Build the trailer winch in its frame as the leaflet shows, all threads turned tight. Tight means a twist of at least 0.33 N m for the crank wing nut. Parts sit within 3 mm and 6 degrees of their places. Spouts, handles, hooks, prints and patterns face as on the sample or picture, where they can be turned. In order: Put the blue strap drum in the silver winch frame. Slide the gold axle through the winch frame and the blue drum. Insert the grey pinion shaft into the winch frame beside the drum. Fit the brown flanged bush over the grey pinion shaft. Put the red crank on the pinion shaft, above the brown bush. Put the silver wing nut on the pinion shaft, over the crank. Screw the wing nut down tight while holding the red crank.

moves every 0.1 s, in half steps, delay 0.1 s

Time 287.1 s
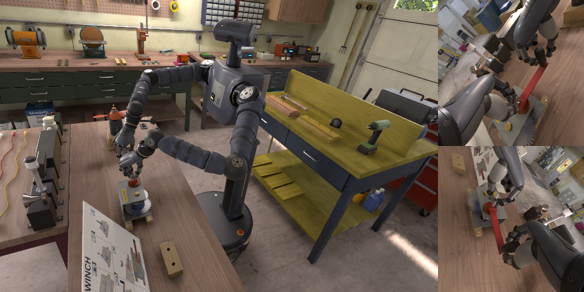C533 R416672479500600500468500405022t515527625i524564625m506564626r491540566l478539559e420612582 L431670447502600501600498494011t515468624i524442626m507442626r490457556l478458551e532634426

Rt500500499i500497500m500499500
Rt500505498i499498499m500498498r500500499 L500502500t502489497i499506498
Rt501510497i499497498m500496497r500500497l501500498
Rt501511497m500496498 L499500503
Rt501510498i499496499r499500497l501501497
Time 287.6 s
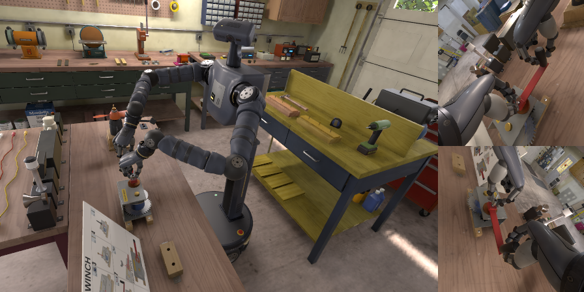C533 R416672479500600500468500405019t515529624i524563625m506562625r491540564l479539558e420612582 L431670447502600501600498494011t515468625i524442626m507442626r490457556l478458551e532634426

R500498500r499500497 L500500500
R499492498l501500498
R500486496r500500497l500500498
R500484496 L500504500
R501484497t500508498m500495498r500501497l500500498 L501506502
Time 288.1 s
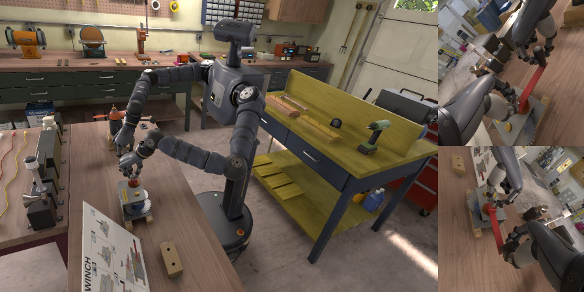C533 R416670478500600500468500405019t515530624i524563625m506563625r490540560l479540555e420611581 L431671446502600501600498494011t515468625i524442626m507442626r490457556l478458551e531634426

R500488500 L501506502
Rt501508498r500501497l500501498 L501506502502504499500
L501504502500520500500
L500500500500538500500
Rr500501499l500501499 L500502500500558500500
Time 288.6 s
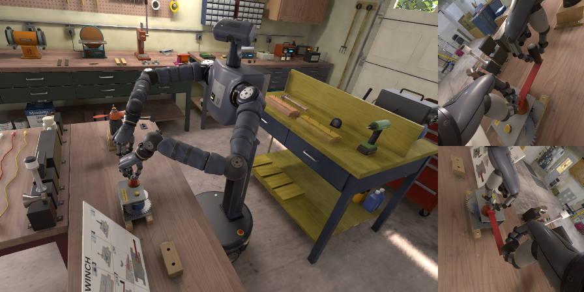C533 R416669478500600500468500405019t515530624i524563625m506563625r490541557l478541552e419610581 L431672447502600501598498479011t516468625i524442626m507443625r490457556l478458551e531634426

L501502502500572500500t500490497
L501500502500578500500
R500498500 L501500502500580500500t497490497m500502499
L501500502498580501500
L501500502498578501500
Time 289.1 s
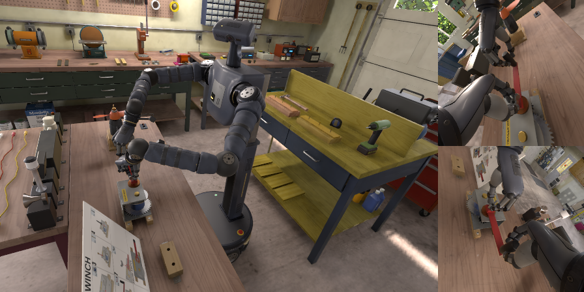C533 R416669478500600500468500405019t515530624i524563625m506563625r490542556l478542551e419610581 L431672447502600499560498420010t517468624i524442626m506444625r490457556l478458551e520632429

L501500502500572500500
L501500502500564500500
L501500502498548501500
L501500502497532499500
L503500501499516498500
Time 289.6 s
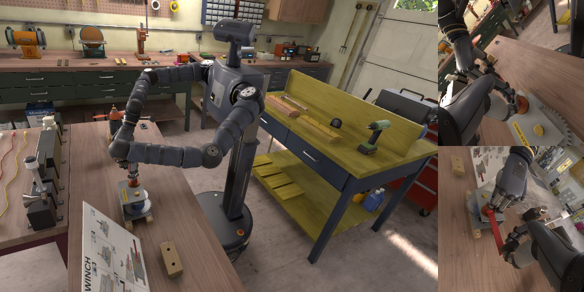C533 R416669478500600500468500405019t515530624i524563625m506563625r490542556l478542551e419610581 L431672447501600498513498401010t517468624i524442626m506444625r490457556l478458551e507628434

L500500500500504500500
hold
Lt497490497
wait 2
R503496501t501513496i499492497m500493497 Lt498495499i499503499m500501500
R503494501t502518494i499490496m499491496r500501500 L503498501t501500500i500501500m500501500
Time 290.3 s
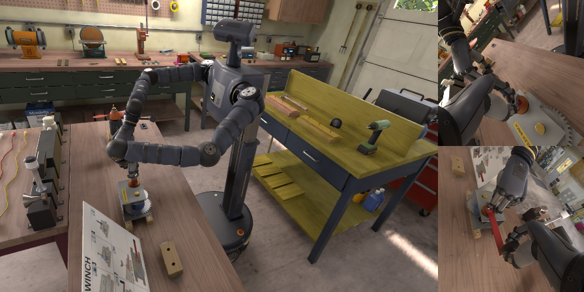C533 R416669478500600500468500405018t515530624i524563625m506563625r490542556l478542551e419610581 L431672447501600498511498401010t516468624i524442626m506443625r490457556l478458551e507628434

R503494501m499490496 L503484501t500502500i500498500m500498500
Rt502518494i498490497 L502468499500498500500t500502500i500497500m500497500
L504466494501488502500t500503500i500496500m500496500
L509476487501476502500t499509500i500488500m500488500r500502504l501502502
L513488478503466501500t499517500i500482499m500481500r500501503l500501503
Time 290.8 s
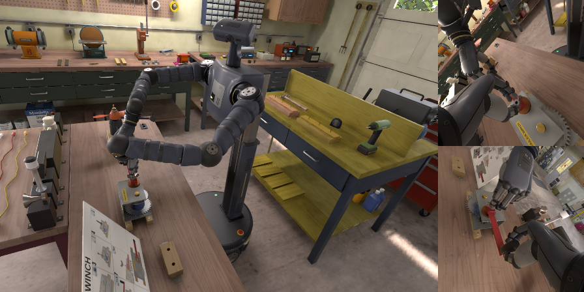C533 R416668478500600500468500405017t515531624i524563625m505563625r490543556l478542551e419610581 L432666446501600498520498402021t516473625i524436626m506437625r490457556l478458551e510627432

R500498500 L514496475503460501500t499519500i499479499m500478500r500502507l501502506
L510498479503468501500t499513500r500501504l500501504e542502481
L507498487501478502500r500500504
Li500498500r500500502l500500502
L502500499500496500500r500500502
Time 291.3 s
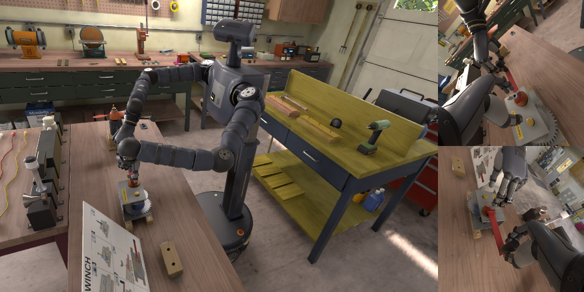C533 R416668478500600500468500405017t515531624i524563625m505562625r490543556l478542551e419610581 L435665441500600500544500410061t515491625i523416625m506416625r490459563l478460557e519628428

Lr500500502
Lr500500502l500500501
Lr500501501
Lr500501501
Ll501500501
L501500502
Ll501501501
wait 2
Li500499501m500501500
Lt500505500i498494501m499510498
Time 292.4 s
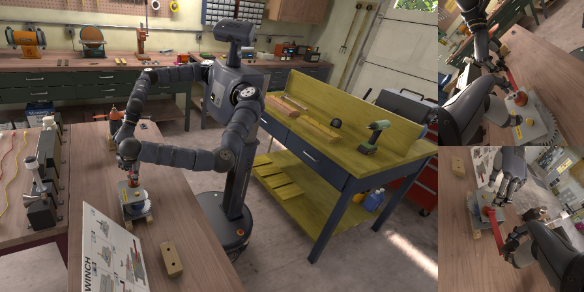C533 R416668478500600500468500405017t515531624i524563625m505562625r490543556l478542551e419610581 L435666441500600500544500410061t515491625i524415625m506416625r490460566l479461560e519628428

Lt500512500i495486500m498532479
Lt500518499i494483498m499538460
Lt501516498i494486497m501526456
Lm501510471
Lm501501489
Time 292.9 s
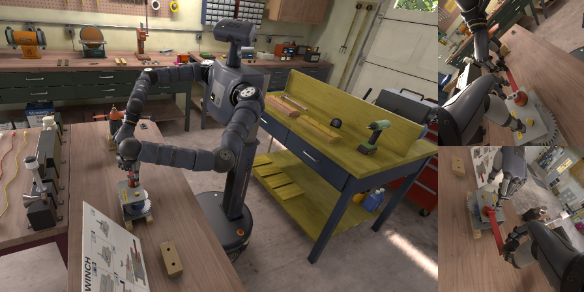C533 R416668478500600500468500405017t515531624i524563625m505562625r490543556l478542551e419610581 L435666441500600500544500410070t515511623i516395624m506456579r490460566l479461560e519628428

Li499499500m501501496
Rt501517495i498489496r499500499
hold
hold
L501506502t500490502i500510502
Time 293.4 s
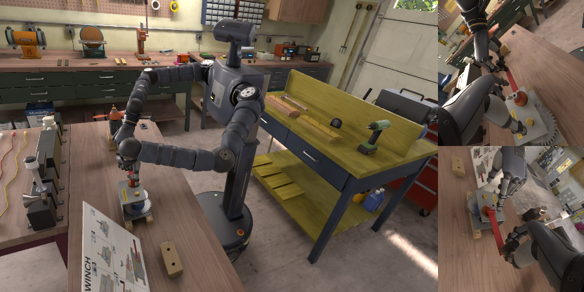C533 R416668478500600500468500405017t515530624i523562625m505562625r489543556l478542551e419610581 L435666441500600500544500410072t516512623i515394624m507457575r490460566l479461560e519628428

L501514502i500511502
L500518500
L500518500i500503501m500500499
L501516502t500484501i500515501m500500497r500500498l500499498
L504512503t500499500i500503500m500500499r499500500l500500499
